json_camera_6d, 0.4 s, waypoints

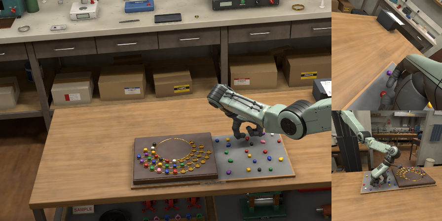R 318 103 1951, 7 83 56, 96 -21 19, 8, tips 22 37 128, 23 76 131, 8 52 89, -13 48 79. Camera 1216, -7 -83 -56
{"arm": {"position": [0.318, 0.103, 1.951], "rotation": [-0.276, -0.520, 0.808, 0.958, -0.213, 0.190], "gripper": 0.008, "thumb": [0.022, 0.037, 0.128], "index": [0.023, 0.076, 0.131], "middle": [0.008, 0.052, 0.089], "ring": [-0.013, 0.048, 0.079]}}

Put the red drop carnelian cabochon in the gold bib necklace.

{"arm": {"position": [0.318, 0.110, 1.957], "rotation": [-0.278, -0.519, 0.808, 0.958, -0.215, 0.191], "gripper": 0.002, "thumb": [0.022, 0.041, 0.128], "index": [0.024, 0.071, 0.131], "middle": [0.007, 0.052, 0.089], "ring": [-0.013, 0.048, 0.079]}}
